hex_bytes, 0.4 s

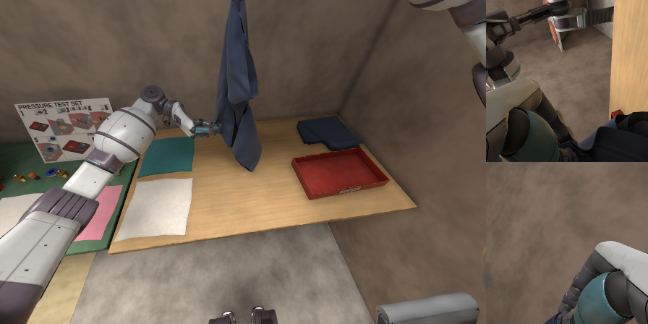R -14 10 548, -33 87 37, -58 -50 64, 0, tips 21 45 153, 26 62 154, 9 55 79. L -105 424 526, 92 30 25, -26 0 96, 0, tips 21 -46 154, 30 -64 155, 5 -61 154. Base. Camera 695, 0 77 64, 100 0 0

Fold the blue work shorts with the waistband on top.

7B27C37EB800800800FFF8008008008008008008008008007C081178180681E78FFFF800800800800800800800800800800800800
